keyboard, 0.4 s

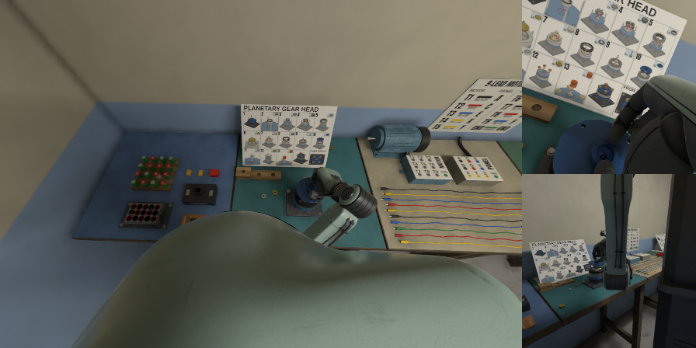R 200 682 336, -24 97 8, 19 -3 98, 13, tips 23 33 130, 24 76 131, 8 54 77, -14 51 67. Base. Camera 1712, 0 86 51, 100 0 0

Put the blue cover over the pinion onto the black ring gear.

> f10 x13
